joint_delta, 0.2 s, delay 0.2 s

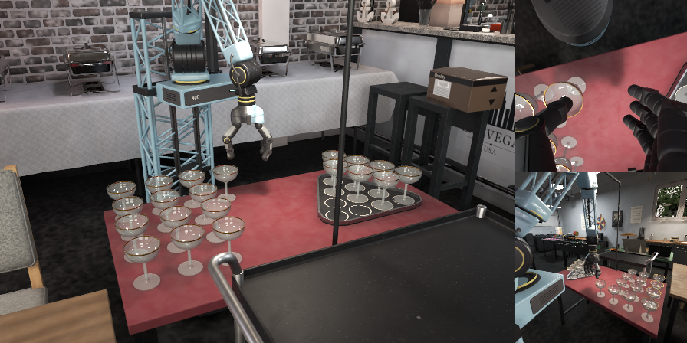R joints 33 32 25 129 -30 25 -39, 541 -89 165, 0 2 -100, 57 82 1, 102, tips 0 -63 176, 30 54 178, 0 62 178, -30 54 178. Torso joints 550. Base. Camera 1633 -997 689, -70 61 -39, 66 75 -1

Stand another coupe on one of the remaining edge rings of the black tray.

R554487461518518480509501t500500500i500500500m500501500r500500500
